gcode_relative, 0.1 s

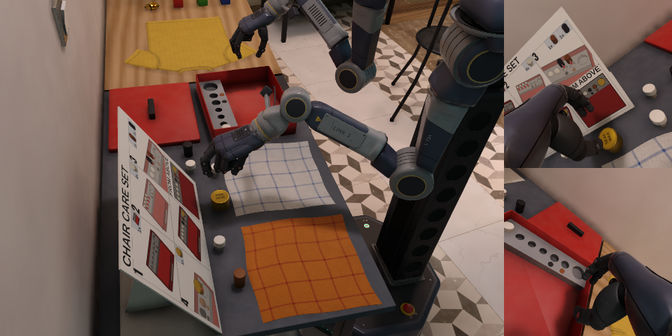R 369 -381 927, 10 0 -99, 99 0 10, 45, tips 15 17 124, 24 76 125, 6 77 125, -10 40 66, -21 39 59. L 522 75 890, 23 0 -97, -97 -4 -23, 45, tips 16 -17 125, 24 -77 126, 6 -77 125, -10 -40 66, -21 -39 59. Base. Camera 631 851 1633, -16 -71 -69, -98 20 3

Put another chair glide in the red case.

T1 G91 G1 X0.0 Y0.0 Z0.0 A0.0 B0.0 C0.0 S45.2
T2 G91 G1 X4.8 Y23.1 Z0.0 A0.4 B0.1 C-0.1 S44.8
